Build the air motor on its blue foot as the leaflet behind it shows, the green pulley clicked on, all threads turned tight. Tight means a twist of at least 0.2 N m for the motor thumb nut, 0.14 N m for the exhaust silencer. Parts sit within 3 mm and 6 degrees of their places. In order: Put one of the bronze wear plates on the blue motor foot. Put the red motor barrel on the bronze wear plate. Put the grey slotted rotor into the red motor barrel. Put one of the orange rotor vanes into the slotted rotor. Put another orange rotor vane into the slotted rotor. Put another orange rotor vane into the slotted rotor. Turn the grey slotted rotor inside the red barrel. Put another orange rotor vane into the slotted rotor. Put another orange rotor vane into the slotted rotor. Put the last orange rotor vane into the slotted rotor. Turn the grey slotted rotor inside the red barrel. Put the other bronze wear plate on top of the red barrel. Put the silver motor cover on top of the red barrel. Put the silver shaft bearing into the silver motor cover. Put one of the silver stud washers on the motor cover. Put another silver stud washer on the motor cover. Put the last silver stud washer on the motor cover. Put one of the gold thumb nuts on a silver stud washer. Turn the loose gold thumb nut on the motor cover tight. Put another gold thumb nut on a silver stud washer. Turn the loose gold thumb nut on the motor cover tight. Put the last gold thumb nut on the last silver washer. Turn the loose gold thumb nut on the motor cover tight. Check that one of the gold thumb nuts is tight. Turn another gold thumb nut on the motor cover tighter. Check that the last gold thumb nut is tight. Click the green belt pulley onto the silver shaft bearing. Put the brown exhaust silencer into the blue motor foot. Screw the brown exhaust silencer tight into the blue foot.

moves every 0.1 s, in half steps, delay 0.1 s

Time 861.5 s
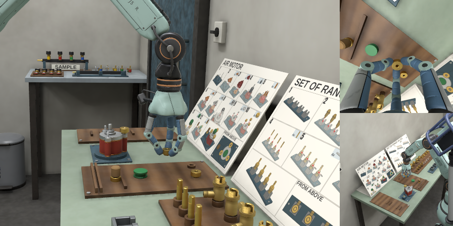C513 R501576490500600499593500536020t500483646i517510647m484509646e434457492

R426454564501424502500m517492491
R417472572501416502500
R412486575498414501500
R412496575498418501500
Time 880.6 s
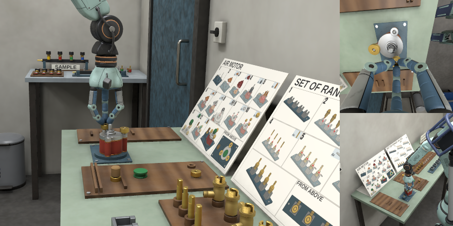C513 R458570527500600500403500523009t500488647i511506647m489506647e407441502

R500508500500436500500
R500512500500484500500
R500512500500544500500
R500512500500590500500
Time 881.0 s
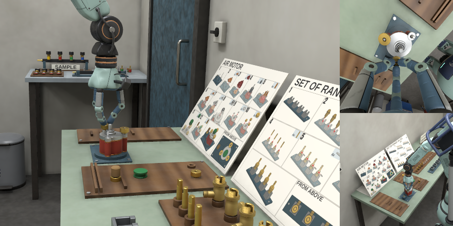C513 R458570527500600500403500475008t500488647i511506646m489506646e408442503

R500510500500610500500
R502510499500614500500i500502501
R502510499500614500500
R500510500498616501500m499499501
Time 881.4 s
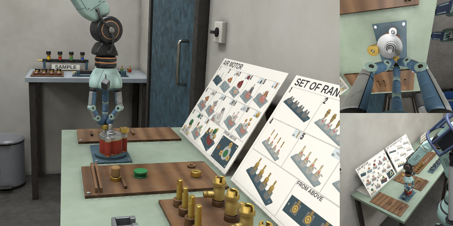C513 R458570527500600500411500546008t500488647i511505646m490507646e408442503

R500510500498614501500i499503501
R500510500498616501500
R502510499500614500500
R502510499500614500500
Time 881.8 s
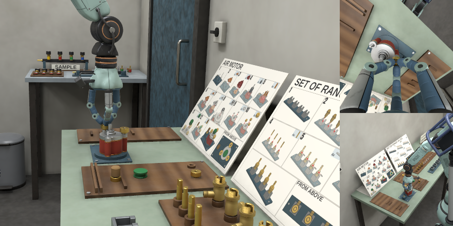C513 R458570527500600500476500597008t500488647i511505646m490506646e408442503

R500510500498614501500i499504501m498499501
R500510500498616501500
R499510498500616500500
R499510498500614500500i500505502m498500502
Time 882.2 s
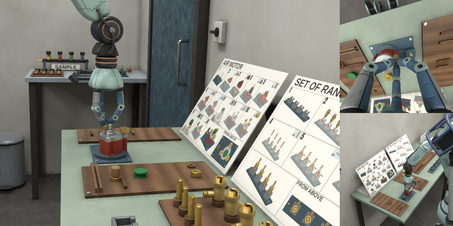C513 R458570527500600500557500582007t500488647i510505646m490506646e408442503

R499510498498614501500
R499510498499614503500t500501499
R499512498501616502500m497500502
R499512498500616500500
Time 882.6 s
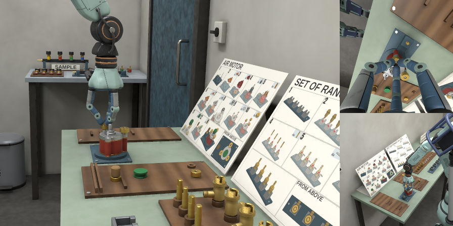C513 R458570527500600500599500513007t500488647i509506646m491506646e408442503

R498512501498618501500i502504502
R498512501501616502500
R500512500501614502500m497500502
R500512500500616500500i503504502m496500502
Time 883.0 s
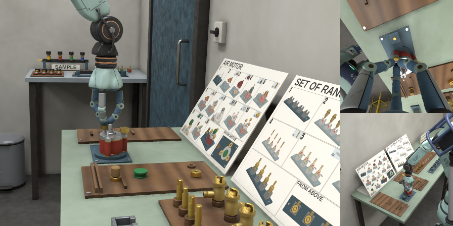C513 R458570527500600500575500434007t500488646i509506646m490506646e408442503

R498512501500614500500
R498512501500616500500
R500512500500616500500i504504502
R501512502500614500500
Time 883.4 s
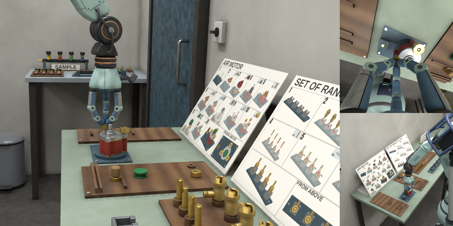C513 R458570527500600500500500400007t500488646i509506646m490506646e408442503

R501512502500614500500
R500512500500608500500
R500512500500570500500i505503502m495500502
R502512499500526500500
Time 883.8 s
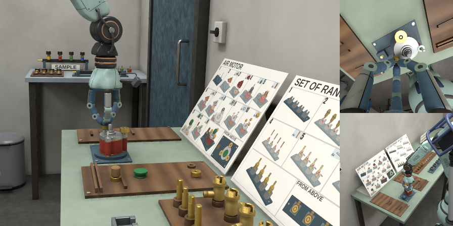C513 R458570527500600499427500432007t500488646i509506646m490506646e408442503

hold
Ri505503503
R500510500t500500501m495500503
R500504500i506503503
R502498499500494500500m494500503
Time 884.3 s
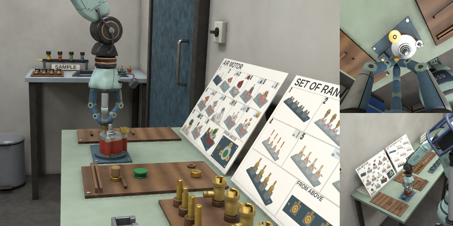C513 R458570527500600500420500440007t500488646i509507646m490506646e408442503

R500498500500454500500
R500500500500412500500i501499500
R500500500500394500500i497497499
R500500500500388500500i496497498m502500499
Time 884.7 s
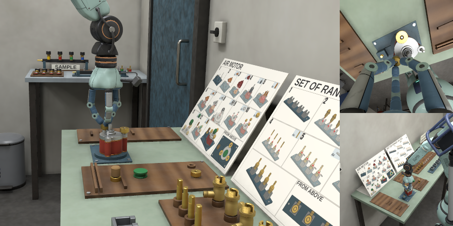C513 R458570527500600500444500417014t500488647i514509649m486506648e407442503

R500500500500388500500m504500498
R500500500500390500500t500500499m504500498
R500500500500388500500
R500500500501386502500
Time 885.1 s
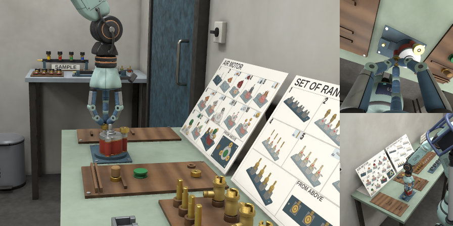C513 R458570527500600500524499403009t500488647i511506647m488506647e407442503

R500500500501388502500
R500500500500390500500m501500500
R500500500500388500500
R500500500500388500500
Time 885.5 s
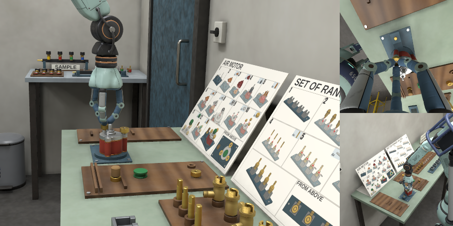C513 R458570527500600500589500455009t500488646i511506647m489506647e407442503

R500500500500388500500
R500500500500386500500
R500502500500390500500
R500502500500390500500
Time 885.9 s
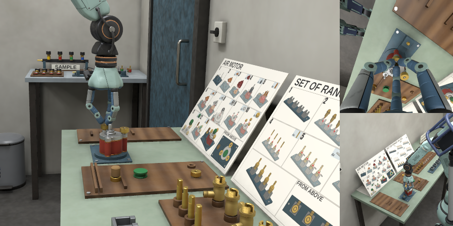C513 R458570527500600500593500537008t500488646i511506647m490506647e407441502

R500500500500386500500
R500500500500386500500
R500500500498390501500
R500500500498390501500
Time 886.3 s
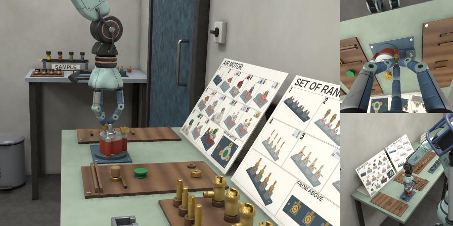C513 R458570527500600500534500594008t500488646i511506647m490506647e407442503

R500500500500388500500
R500500500500388500500
R500500500500388500500
R500500500500388500500
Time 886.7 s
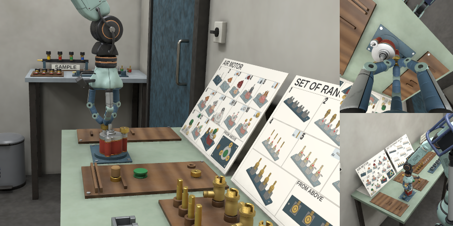C513 R458570527500600499453501588008t500488646i511506647m490506647e408442503

R500500500500388500500
R500500500500388500500
R500500500500386500500
R500502500500396500500
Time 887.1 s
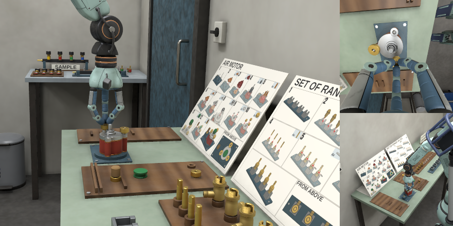C513 R458570527500600499403500523008t500488646i511506647m490506647e407442503

R500506500500434500500
R500512500500486500500
R500512500500544500500
R500510500500590500500
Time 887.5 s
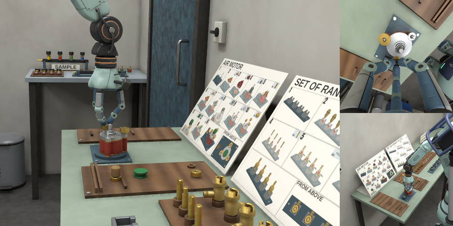C513 R458570527500600500403500475008t500488646i511506646m490506646e408442503

R500510500500608500500
R500510500500614500500m499500501
R502510499500614500500i499502501
R502510499500618500500
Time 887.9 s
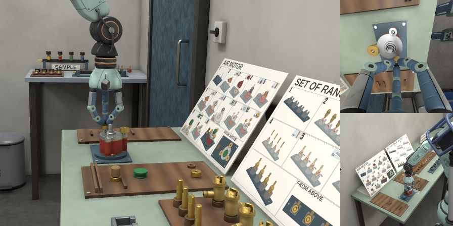C513 R458570527500600500411500546007t500488646i511505646m490506646e408442503

R500510500498614501500m498500501
R500510500498616501500
R502510499500616500500i499503501
R502510499500616500500m498500502
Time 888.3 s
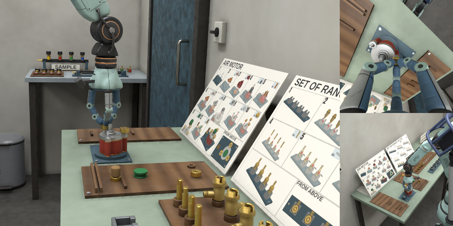C513 R458570527500600499475501597007t500488646i511505646m490506646e408442503

R502510499500614500500i499503502
R502510499500616500500i499504502
R500510500498616501500m497500502
R502512499498614501500
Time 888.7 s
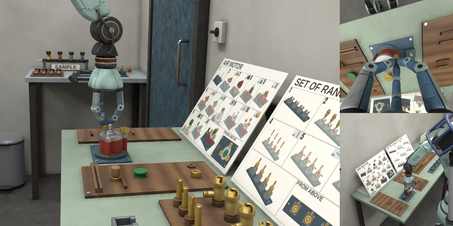C513 R458570527500600500557500582007t500488646i511504646m491506646e408442503

R501512497500614500500i499505501
R499512498500614500500
R499512498499616503500i499506501
R499512498499616503500m497501501
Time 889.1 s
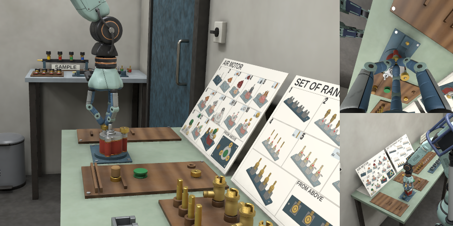C513 R458570527501600500599499513007t500488646i510504646m490505646e408442503

R499512498500616500500i500506501
R499512498500614500500m496502502
R499510498501616502500i501505502
R500510500501614502500
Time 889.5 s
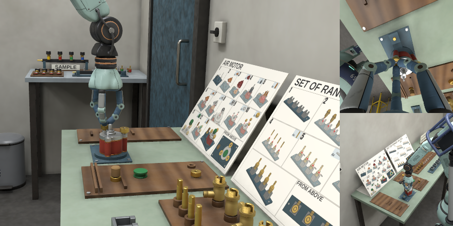C513 R458571527501600500575500433007t500488646i509506646m490506646e408442503

R500510500498616501500i502505502
R500512500498616501500
R497512499500616500500i503504502
R497512499500614500500
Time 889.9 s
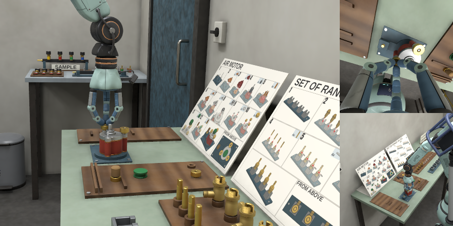C513 R458571527500600500500500400007t500488646i508507646m490506646e408442503

R500512500500616500500i504504502
R500512500500606500500m496501503
R500512500500566500500i504503503
R500512500500528500500i504503503
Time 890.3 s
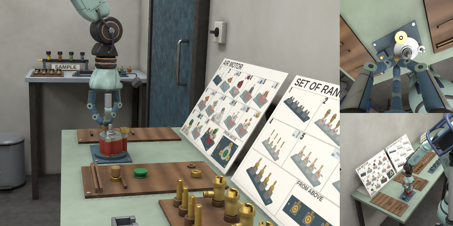C513 R458571527501600500427500432007t500488646i509507646m490506646e408442503

Ri504503503m495501503
R500512500i505503503
R500510500
R500504500i505502503
R500498500500494500500m494500503
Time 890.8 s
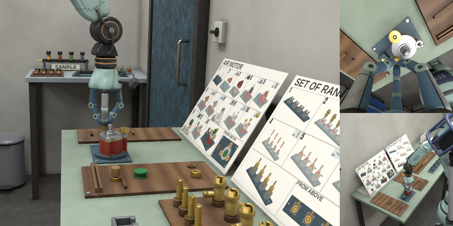C513 R458571527501600500420500441007t500488646i509507646m491506646e408442503

R500498500500454500500i506502502
R500500500500412500500i504501500
R500500500500392500500i498498498m502500498
R500500500500388500500m504500497
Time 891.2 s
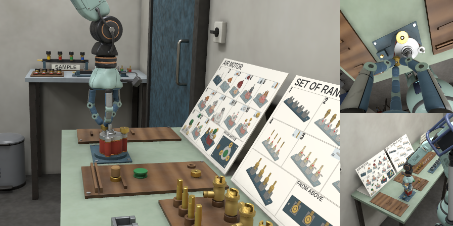C513 R458570527500600500445500417014t500488646i514509649m485506649e408442503

R499500498500388500500i497498499m504500498
R499500498501386502500
R500500500501388502500
R501502502500388500500
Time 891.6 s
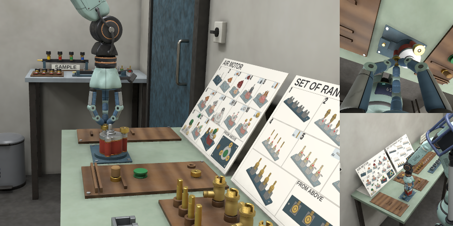C513 R458570527500600500526500403009t500488646i511507647m489506647e407442502

R500502500500388500500
R500500500500388500500
R500500500500388500500
R500500500500390500500
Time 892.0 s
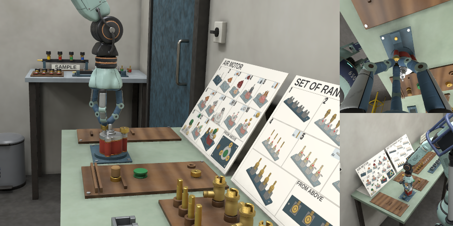C513 R458570527500600500590500456009t500488646i511506647m490506647e408442503

R500500500500388500500
R500500500500386500500
R500500500500388500500
R500500500500390500500
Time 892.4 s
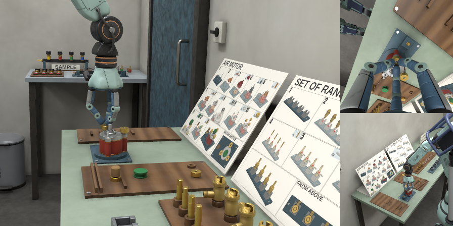C513 R458570527500600500592500539009t500488646i511506647m490506647e408442503

R500500500500388500500
R500500500500386500500
R500500500500386500500
R500500500498388501500
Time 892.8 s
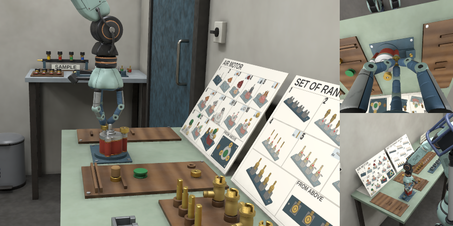C513 R458570527500600500532500595009t500488646i511506647m490506647e408442503

R500500500498386501500
R500502500500394500500
R500508500500434500500
R500512500500484500500
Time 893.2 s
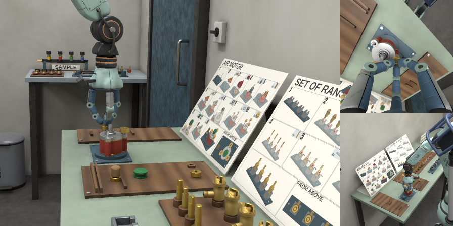C513 R458570527500600499452501588009t500488646i511506647m490506647e408442503

R500512500500540500500
R500512500500584500500
R502512499500604500500
R501512497500606500500i499501501
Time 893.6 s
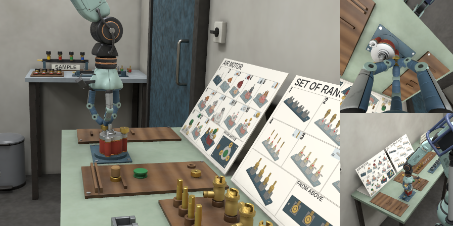C513 R458571527500600500471500596008t500488646i511505646m490505646e408442503

R499512498498606501500
R499512498498610501500m499501501
R500512500498608501500
R499512498500606500500i499502501
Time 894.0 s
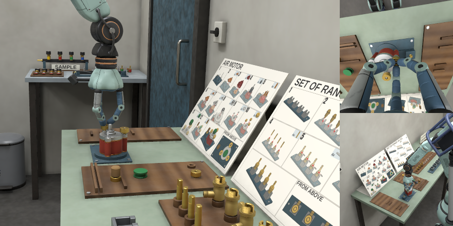C513 R458571527500600500548500588008t500488646i511505646m490506646e408442503

R501512497500608500500
R499512498499608503500
R499512498499608503500
R499514498498608501500i499504501
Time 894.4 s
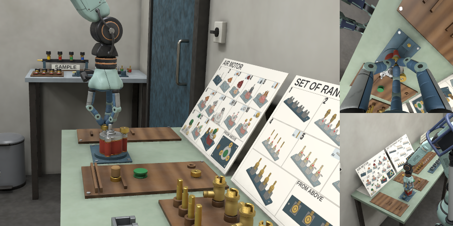C513 R458571527500600500596500529007t500488646i511504646m490506646e408442503

R499514498500608500500t500500501
R499514498500602500500i499506502m497499502
R499512498499566503500t500501500i499507502m496498502
hold
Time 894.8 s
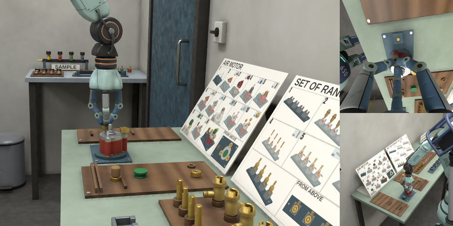C513 R458571527501600500589499453008t500487647i511502646m492508646e408442503

Ri499509502m495497502
R499514498500502500500
Ri499510502m494496502
Ri499511502
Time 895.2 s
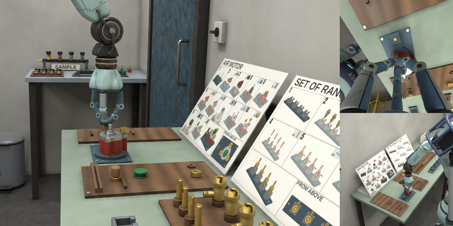C513 R458571527500600500584500445007t500488647i511502646m492508646e408442503

R499512498t500495499i504515502m488498502
R498504497t500486499i512520502m480502502
R496496498t500486499i516518501m478504502
R497494499t500493500i512507501m482506502
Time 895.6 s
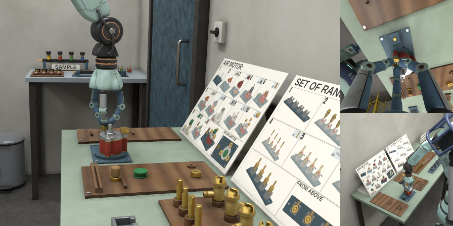C513 R458571527500600500584500445018t500482646i512512646m486507646e408442503

Ri504495500m499504500
Ri499492499m506502499
R502502499i498493499m507500499
R500508500
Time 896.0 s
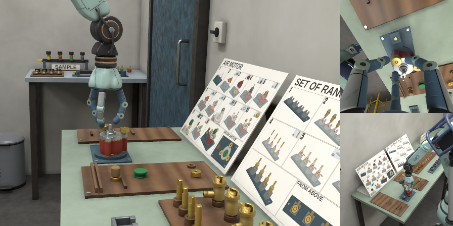C513 R458570527500600500583500445039t500475646i523516647m474513647e408442502

R500514500
R500518500m502500500
R500518500m501500500
R500512500
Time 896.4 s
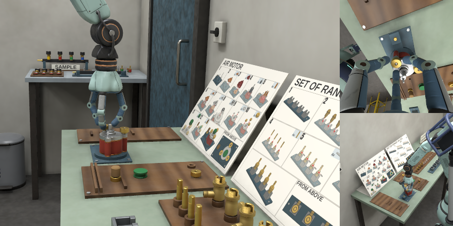C513 R458573527500600500583500444034t500475646i522512646m478512647e409443503

hold
hold
hold
Rt500510500i491495500m505498500
hold
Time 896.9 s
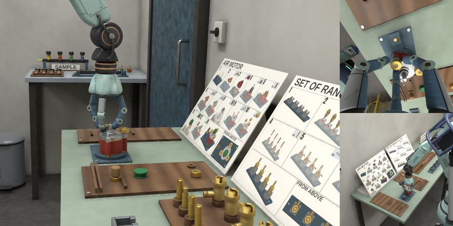C513 R458574527500600500583500444034t500475646i522512646m478512647e410443504

Rt500505500i496498500m505498500
Rt500499500m505497500
Rt500507497i492495496m507496497
Rt500518492i479487488m519489489
Rt500523489i473484483m524486484
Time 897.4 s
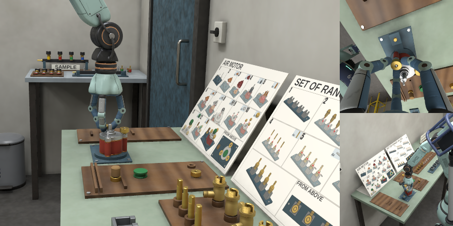C513 R458574527500600500583500444022t500481647i516509647m484509647e410443504

Rt500521489i475485484m522487485
R500500500500512500500t500520490i477486485m521487486
R499500498500532500500t500519490i478486486m519487487
R499502498500546500500t500518491i479487487m518487488
R500502500500550500500
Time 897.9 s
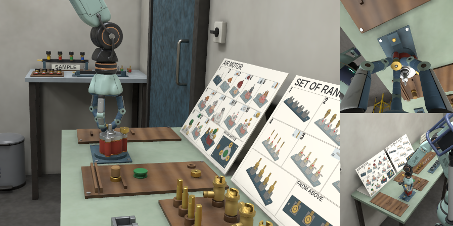C513 R458574527500600500577500436020t500482647i516509647m485510646e410443504

R500500500500550500500i477490487m517487489
R500500500500550500500t500519490i475490486m517485488
R500500500500550500500t500521489i472490484m518482486
R500500500500550500500t500523487i469489480m520480483
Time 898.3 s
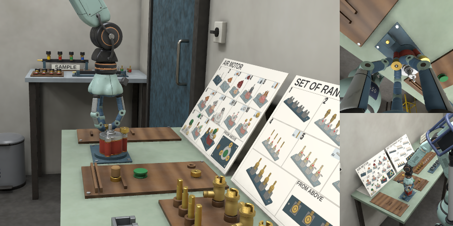C513 R458574527500600500547500412019t500482647i517505646m487512646e410443504

R500500500500550500500t500524486i468489479m521478482
R500500500498550501500
R500500500498538501500i467490479m521477482
R500500500500518500500t501525486i466490478m522477481
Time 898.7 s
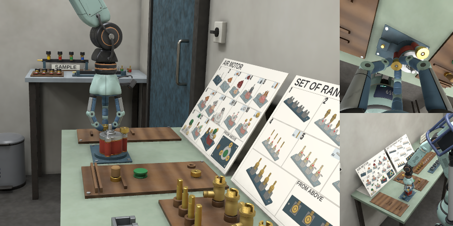C513 R458574527500600500511500401019t500483646i517505646m487512645e411443504

Rt501525486m522476481
Rt501525486
Rt501525486m521475481
R500500500500492500500t500513494i482493491m513489492
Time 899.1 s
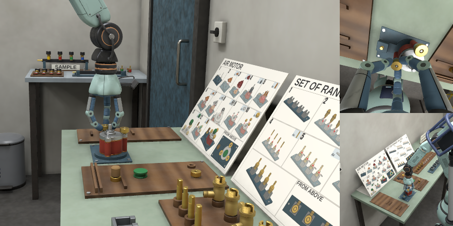C513 R458574527500600500504500400019t500483646i517506646m487512645e411443504

R500498500500472500500t500499500i499500500m501500500
R500498500500470500500t500498500i502501500m498501500
R500500500500484500500t500496500i503502500m497502500
Rt500495499i504503499m495502499
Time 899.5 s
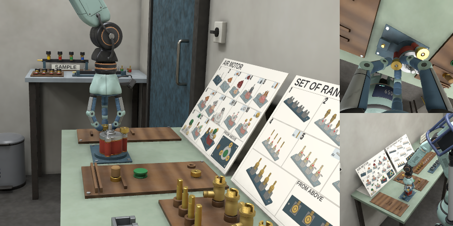C513 R458574527500600500520500402024t500480647i519507647m485513646e410443504

Rt500495500i504505500m494501500
Rt500497500i502504500m496499501
Ri500502500
Ri499501500
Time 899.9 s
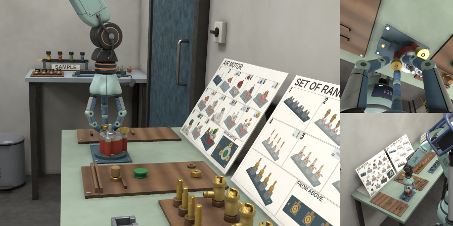C513 R458574527500600500520500402033t500475646i522512647m479513647e410443504

Rm499499500
hold
R500488500t500499500i501501500m498500500
R500470500
R513458490500496500500
R537456473500490500500
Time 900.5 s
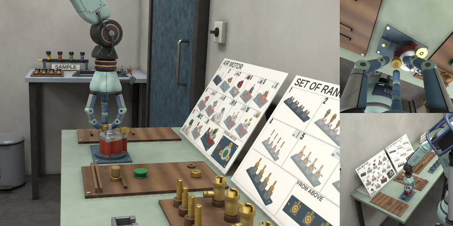C513 R458571527500600500520500402035t500475646i522513647m478513647e408442503

R562464455500476500500
R582476443498458501500
R591486435498442501500
R591494435500428500500
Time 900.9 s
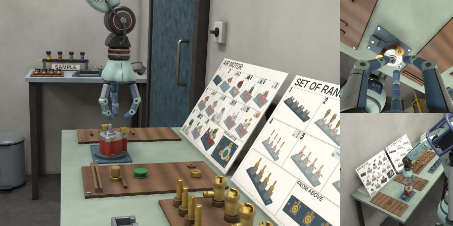C513 R470563518500600500538500408036t500474646i522513647m477513647e410442499

R594496431499416498500
R592500432499410498500
R593504434499408498500
R591510435499408498500
